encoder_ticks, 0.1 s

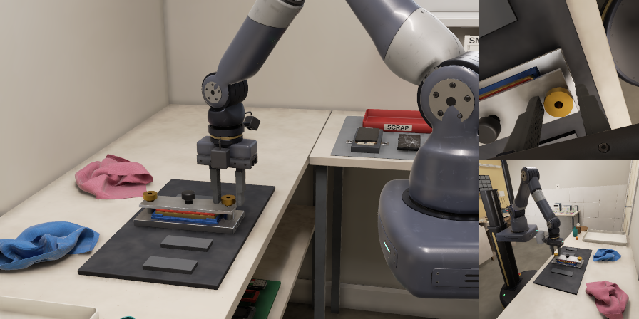R joints 32 52 90 0 37 75, 441 -239 70, 0 0 -100, -96 28 0, 38. Torso joints 539. Base. Camera 323 979 557, 7 -95 -32, -100 -7 -2
2412,2645,3077,2044,2470,2897,38,539,0,0,2048

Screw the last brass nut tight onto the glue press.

2412,2646,3076,2044,2469,2562,38,539,0,0,2048
